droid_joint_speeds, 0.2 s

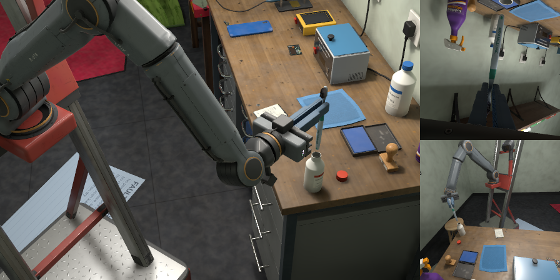R joints -9 42 105 105 78 -149, 667 362 281, 17 98 -4, -98 17 -3, 9. Torso joints 610. Camera 1016 -513 1058, -44 57 -69, 82 57 -5

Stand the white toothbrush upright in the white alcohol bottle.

[0.04, 0.17, -0.02, 0.09, 0.23, -0.19, 1.00, 0.000]
